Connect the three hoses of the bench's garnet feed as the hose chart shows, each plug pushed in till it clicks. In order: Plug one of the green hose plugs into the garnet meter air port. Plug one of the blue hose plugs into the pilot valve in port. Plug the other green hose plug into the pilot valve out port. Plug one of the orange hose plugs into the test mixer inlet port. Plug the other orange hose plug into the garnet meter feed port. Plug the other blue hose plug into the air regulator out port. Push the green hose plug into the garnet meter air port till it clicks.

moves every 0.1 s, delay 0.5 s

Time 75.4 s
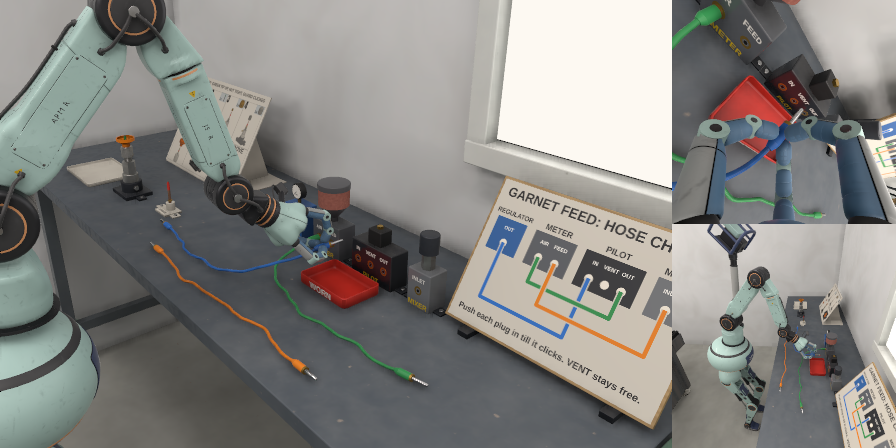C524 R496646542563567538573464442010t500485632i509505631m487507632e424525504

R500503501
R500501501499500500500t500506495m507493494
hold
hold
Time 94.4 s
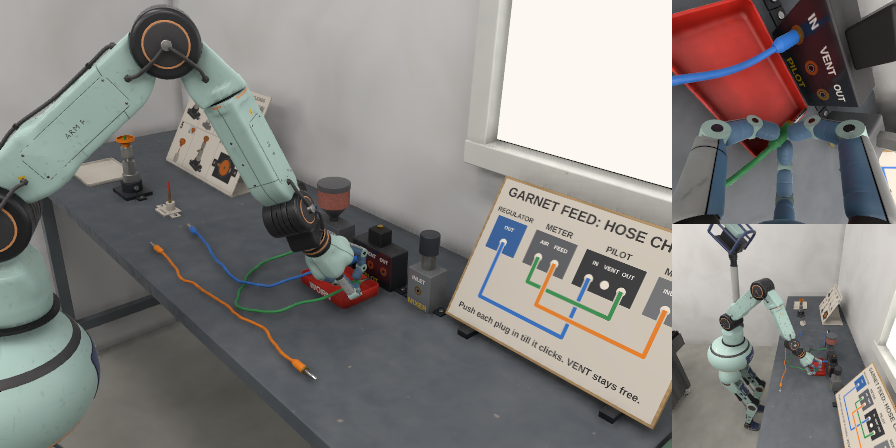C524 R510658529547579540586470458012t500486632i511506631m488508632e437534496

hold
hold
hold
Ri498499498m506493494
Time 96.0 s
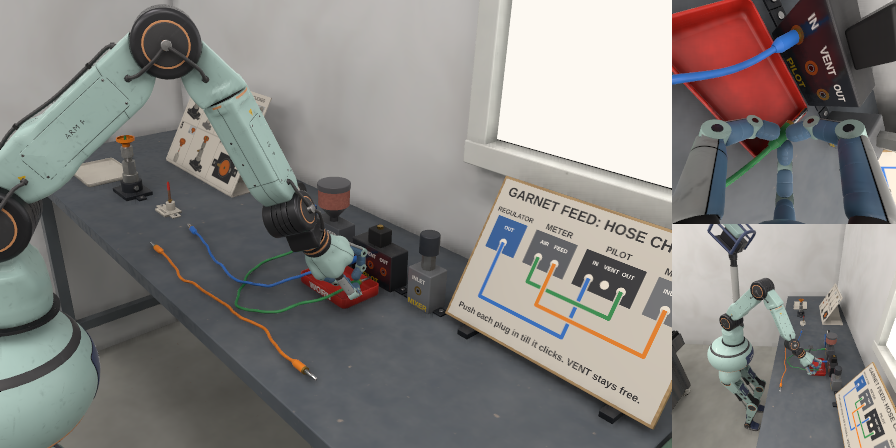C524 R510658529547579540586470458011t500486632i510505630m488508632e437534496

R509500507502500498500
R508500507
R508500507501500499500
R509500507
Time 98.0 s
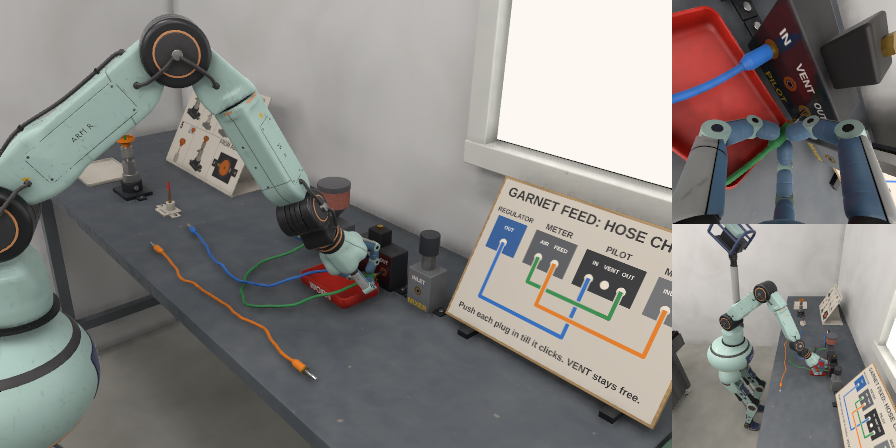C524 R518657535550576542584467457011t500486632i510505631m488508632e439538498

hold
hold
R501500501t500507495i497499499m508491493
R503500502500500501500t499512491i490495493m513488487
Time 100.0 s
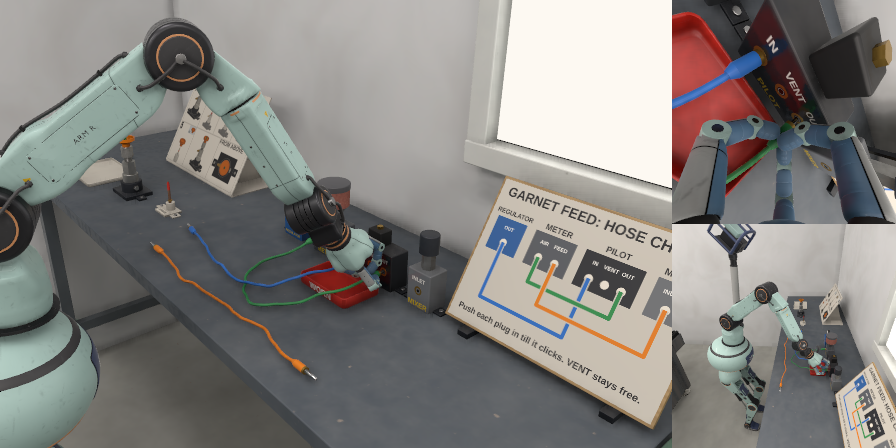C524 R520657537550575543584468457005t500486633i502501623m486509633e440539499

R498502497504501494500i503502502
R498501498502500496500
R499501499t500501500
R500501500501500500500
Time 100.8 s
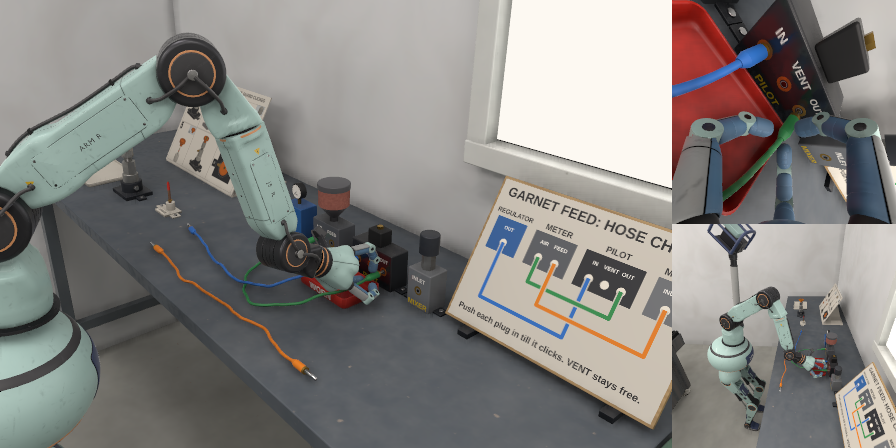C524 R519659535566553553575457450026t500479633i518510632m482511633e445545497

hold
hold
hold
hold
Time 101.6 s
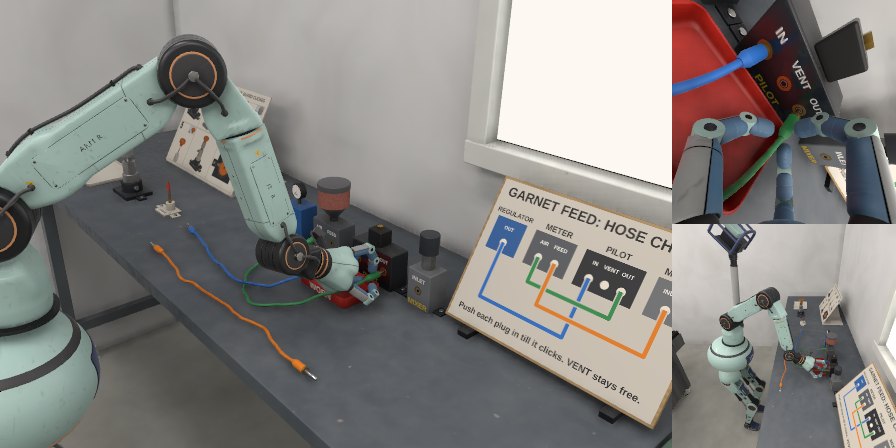C524 R519659535566553553575457449025t500480633i518510632m482511633e445545497

hold
R500501500t500503500i497498500m503498500
R499502501t500505500i496498500m504497500
Rm504497500
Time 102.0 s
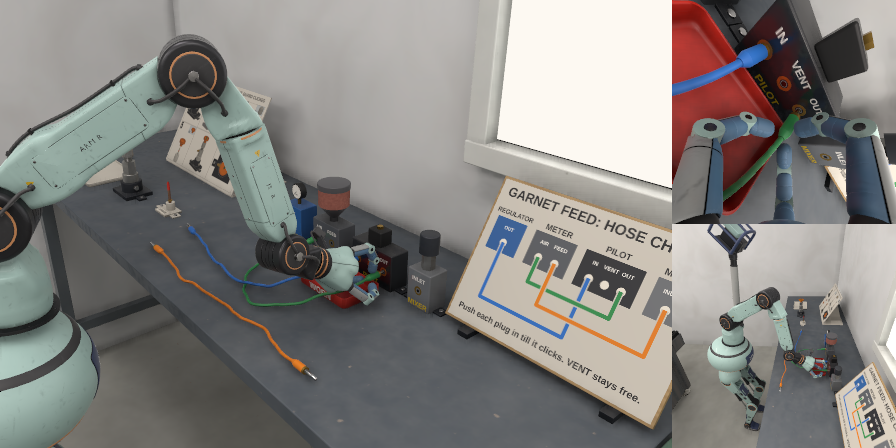C524 R519659535566553553575457449025t500480633i518510632m482511633e445545497

Rt500504500i500500501m504497500
Rt500504500i501500500m505498500
R501501500t500504500m505498500
R501500500t500504500m505498500
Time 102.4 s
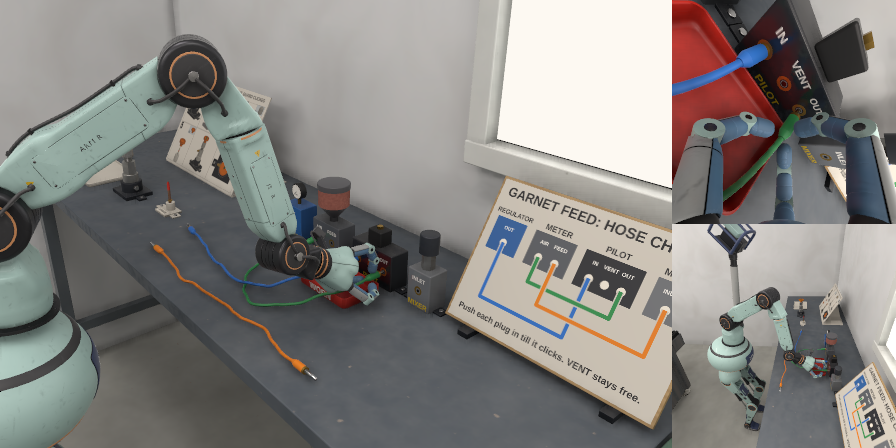C524 R518659535566553553575457449022t500481633i517510632m483510633e445545497

R501498500t500504500m504497500
R501497501t500499500m502498500
Rt500508494i488493492m511493490
R503499502t500516487i478487482m521488478
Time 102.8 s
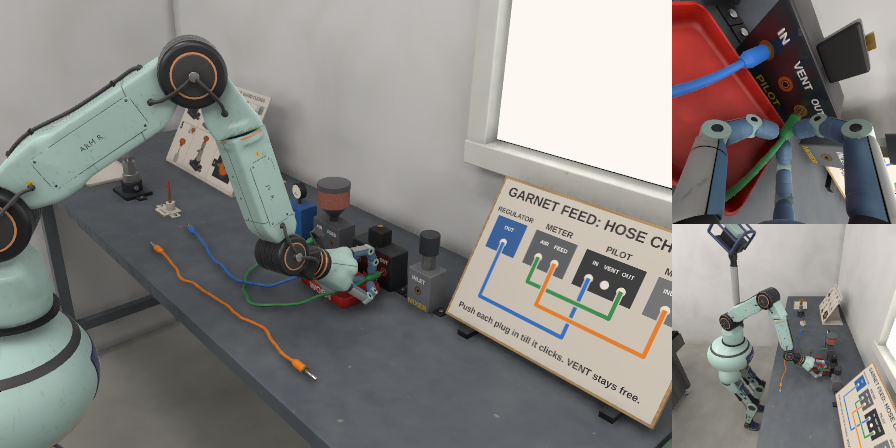C524 R518659535566553553575457449015t500487633i516510633m488507633e445545497

R504499503t500524479i471483470m528484465
R506499505
R508499507
R510500508i472484474m529485466
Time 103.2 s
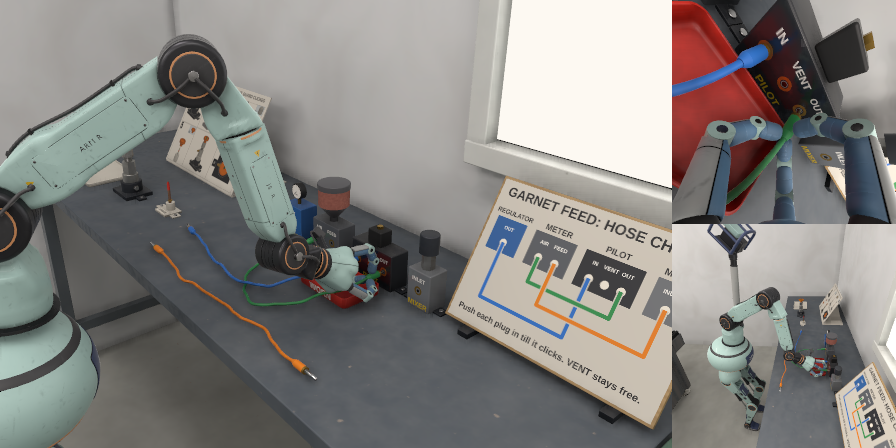C524 R518659535566553553575457449012t500488633i516510633m491505634e445545497

R512500509i473484476
R513499511
R512499510i476486480
R508499507
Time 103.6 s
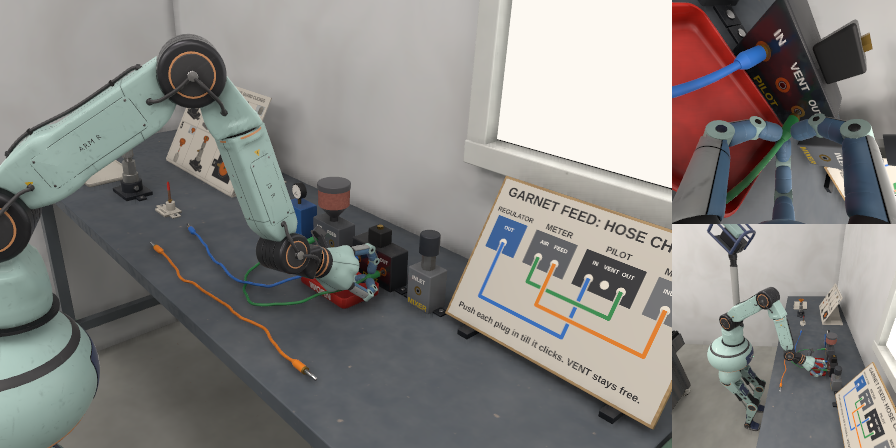C524 R519658535566553553575458449009t500489632i514508629m491504632e445545498

hold
R505499504
R501499501
R499499499
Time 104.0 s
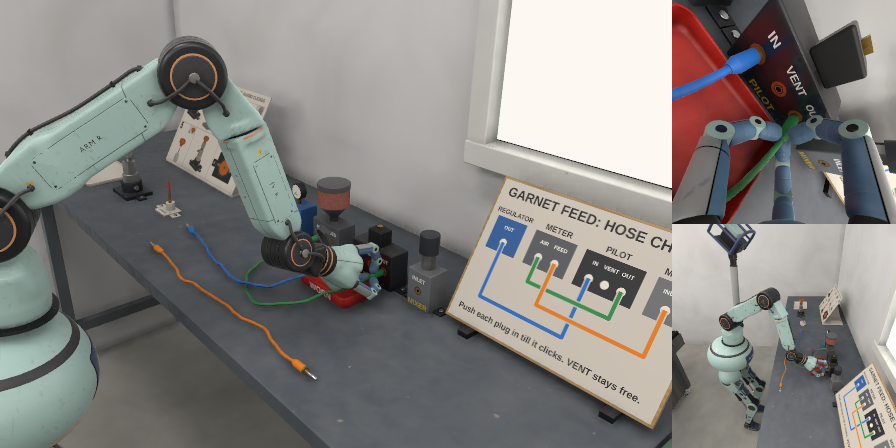C524 R521659537566553553575458449007t500489632i512507626m490503632e445546499

R498499498
R498499498t500524478i475485479m530484464
Rt500522480i477486481m528485468
Rt500524477i474484477m530484463
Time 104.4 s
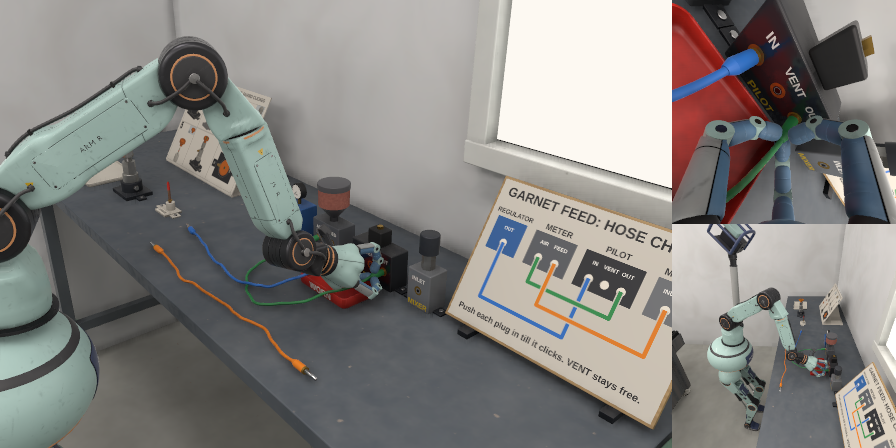C524 R521659537566553553575458449007t500489633i512507626m490503633e445546498

hold
Rt500525476
hold
hold
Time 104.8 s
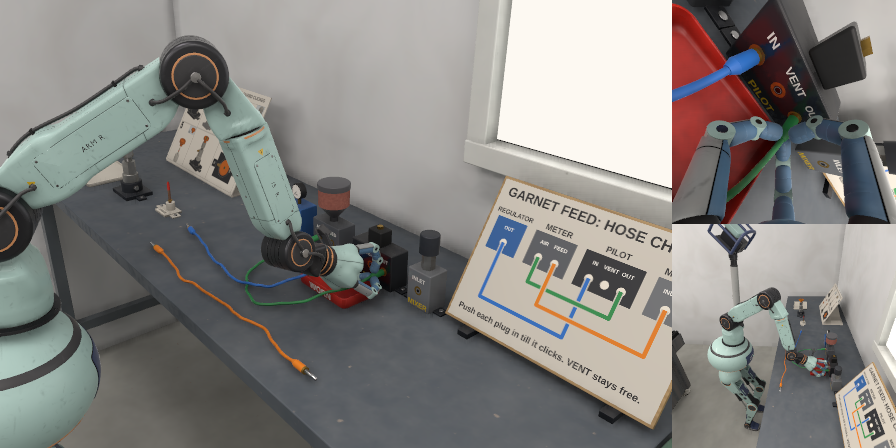C524 R521658537566553553575457449007t500489633i512508628m491504634e445546498

hold
hold
hold
hold
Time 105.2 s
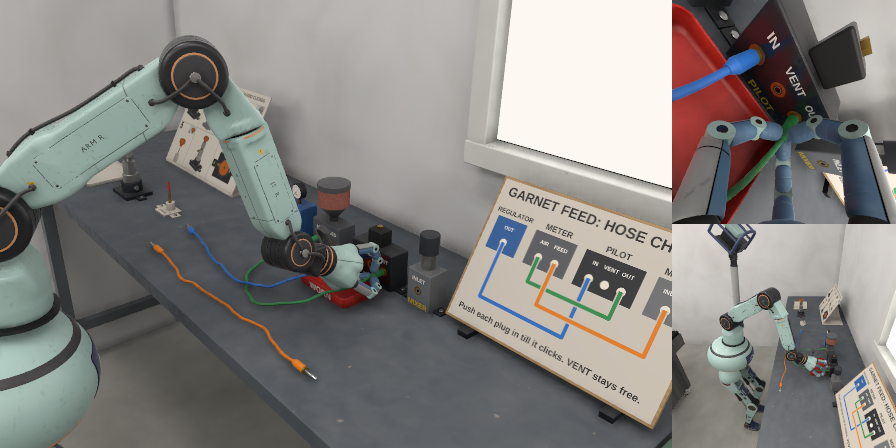C524 R521658537566553553575457449007t500489633i512507628m491504634e445546498

hold
hold
hold
hold
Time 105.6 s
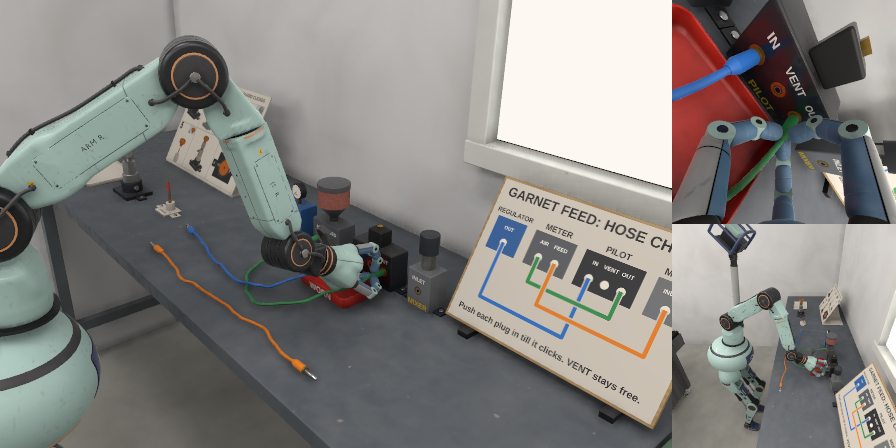C524 R521658537566553553575457449007t500489634i512508628m491504634e445546498

hold
hold
hold
hold
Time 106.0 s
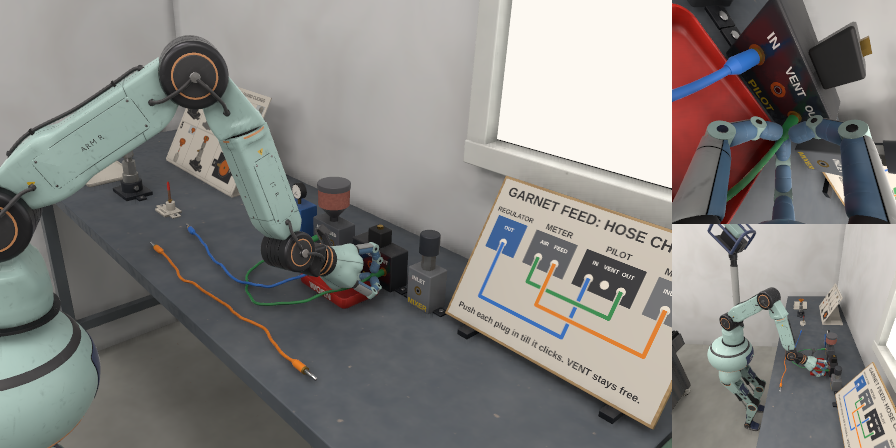C524 R521658537566553553575457449007t500489634i512508628m491504634e445546498

hold
hold
hold
hold
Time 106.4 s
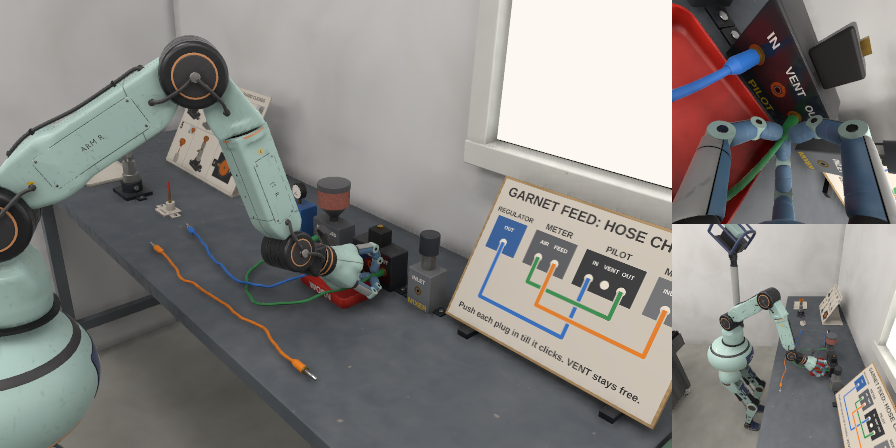C524 R521658537566553553575457449007t500489634i512508628m491504634e445546498

hold
hold
hold
hold
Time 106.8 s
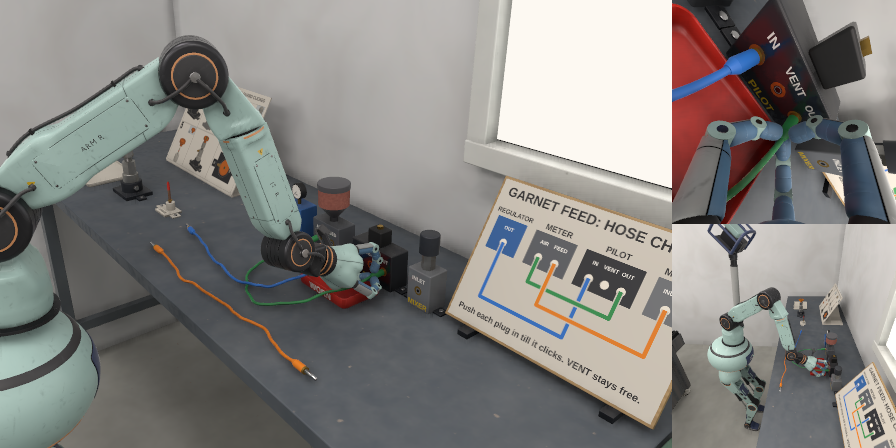C524 R521658537566553553575457449007t500489634i512508628m491504634e445546498

hold
hold
hold
hold
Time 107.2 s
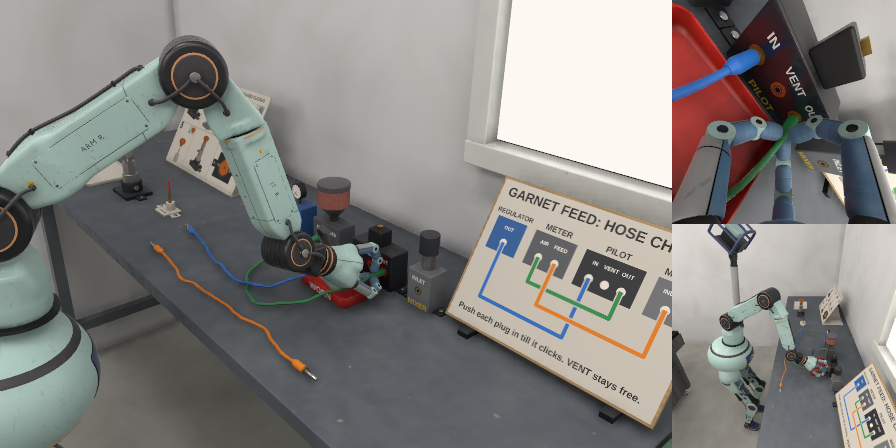C524 R521658537566553553575457449007t500489634i512508628m491504634e445546498

hold
hold
hold
hold
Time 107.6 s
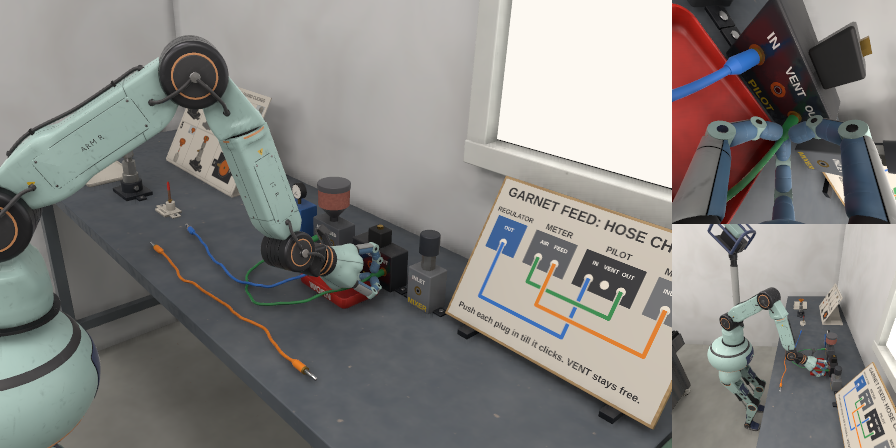C524 R521658537566553553575457449007t500489634i512508628m491504634e445546498

hold
hold
hold
hold
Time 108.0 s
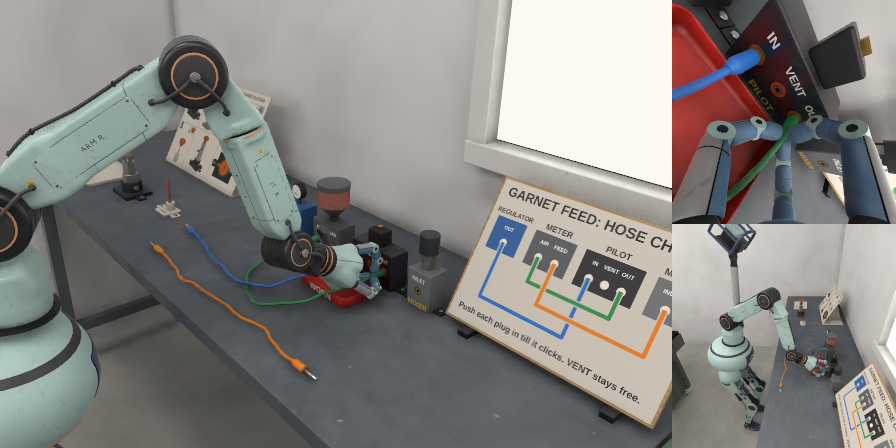C524 R521658537566553553575457449007t500489634i512508628m491504634e445546498

hold
hold
hold
hold
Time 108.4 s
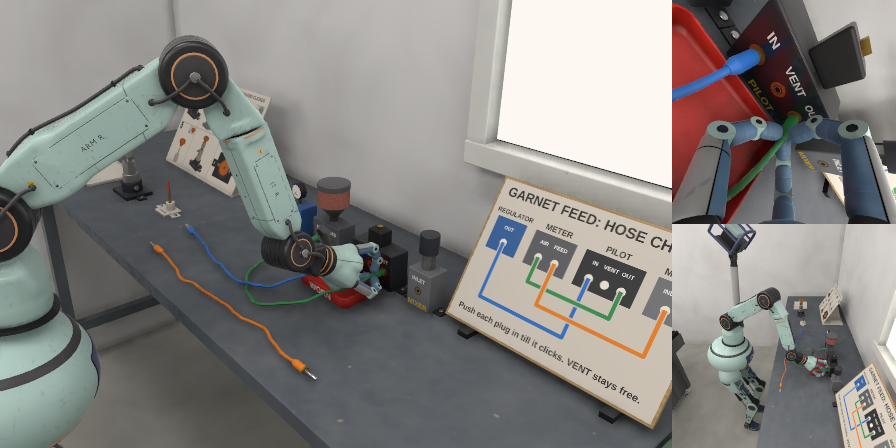C524 R521658537566553553575457449007t500489634i512508628m491504634e445546498

hold
hold
hold
hold
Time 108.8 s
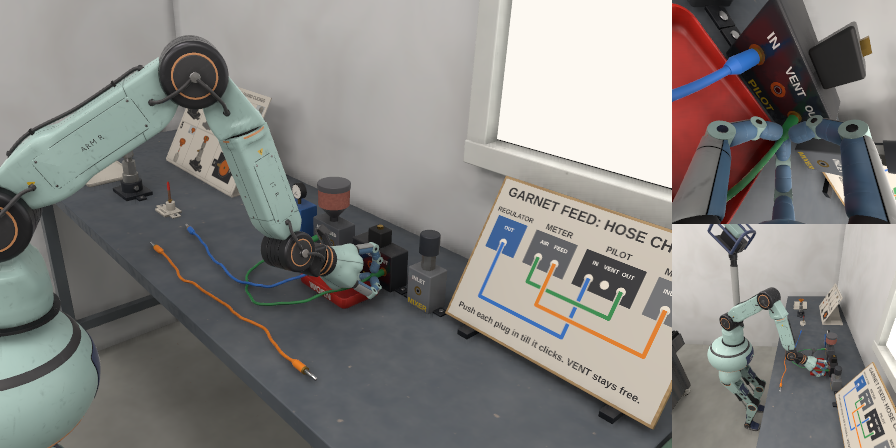C524 R521658537566553553575457449007t500489634i512508628m491504634e445546498

hold
hold
hold
hold
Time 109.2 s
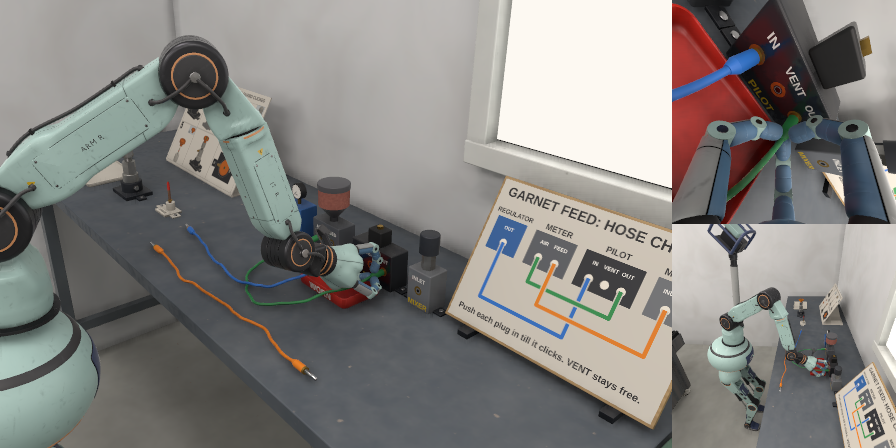C524 R521658537566553553575457449007t500489634i512508628m491504634e445546498

hold
hold
hold
hold
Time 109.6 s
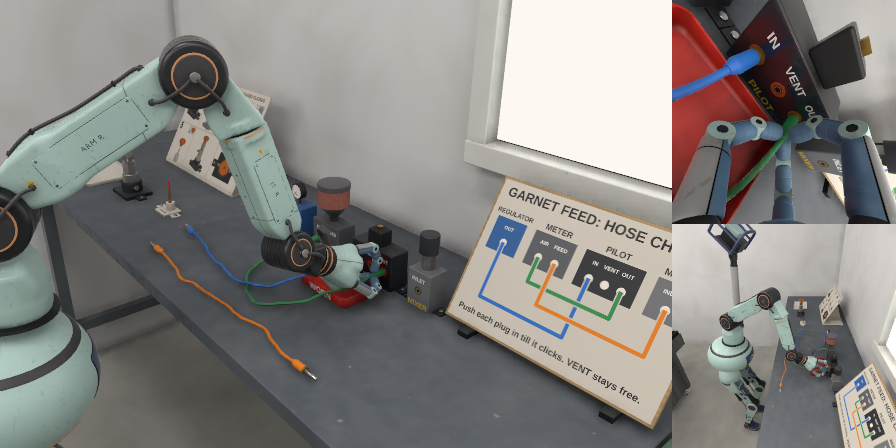C524 R521658537566553553575457449007t500489634i512508628m491504634e445546498

hold
hold
hold
hold
